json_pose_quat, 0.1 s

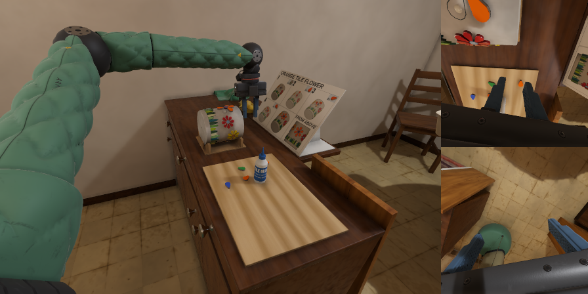R 651 -473 1130, 0 0 -100, 0 -100 0, 110. L 862 328 975, -9 -11 -99, 63 -78 3, 31. Base. Head 30 30. Camera 139 44 1286, 74 43 -51, 50 -87 -1
{"right": {"position": [0.651, -0.473, 1.130], "rotation": [0.001, -1.000, 0.000, 0.001], "gripper": 0.110}, "left": {"position": [0.862, 0.328, 0.975], "rotation": [0.035, 0.941, 0.331, -0.060], "gripper": 0.031}, "base": [0.000, 0.000, 0.000], "head": [0.522, 0.532]}

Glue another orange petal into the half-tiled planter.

{"right": {"rotation": [0.000, -1.000, 0.000, 0.000]}, "left": {"position": [0.842, 0.289, 0.929], "rotation": [0.022, 0.927, 0.372, -0.039]}, "head": [0.521, 0.532]}
